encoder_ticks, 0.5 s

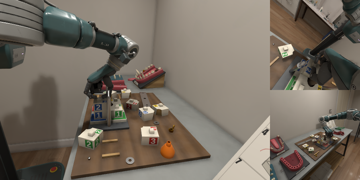R joints 97 56 -107 93 119 -106 -135, 429 -275 929, 0 0 -100, -99 15 0, 8, tips 18 30 107, 19 61 108, 7 45 63, -10 43 56, -22 42 51. Torso joints 662. Camera 378 -785 1151, 34 88 -34, 94 -35 5
3157,2690,835,3101,3406,838,513,8,18,30,107,19,61,108,7,45,63,-10,43,56,-22,42,51,662

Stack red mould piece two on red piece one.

3176,2605,848,2956,3478,829,579,14,17,25,107,18,67,108,7,43,73,-10,41,64,-21,40,56,661
